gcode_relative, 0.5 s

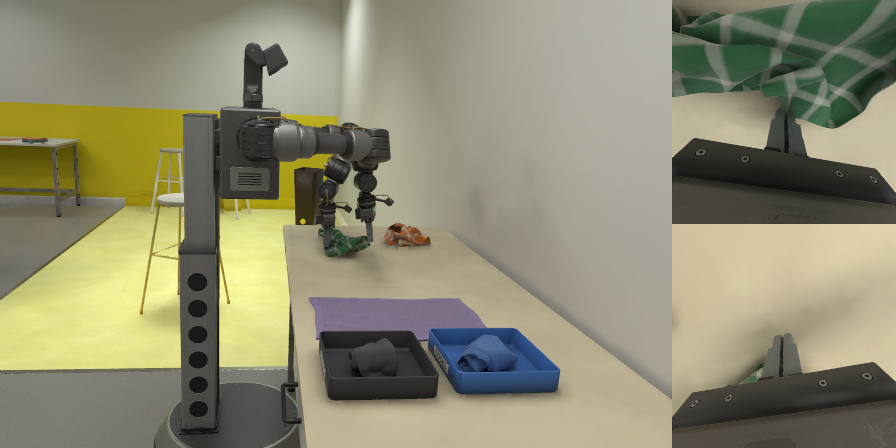R 483 78 901, 14 -4 -99, -28 -96 0, 2. L 334 180 854, 0 0 -100, 0 -100 0, 2. Base. Camera 56 -1819 1385, 15 96 -22, 99 -14 5

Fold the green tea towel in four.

T1 G91 G1 X-2.5 Y-29.3 Z37.2 A1.0 B2.5 C-12.5 S0.0
T2 G91 G1 X12.1 Y-2.1 Z52.4 A0.0 B0.0 C0.0 S0.0
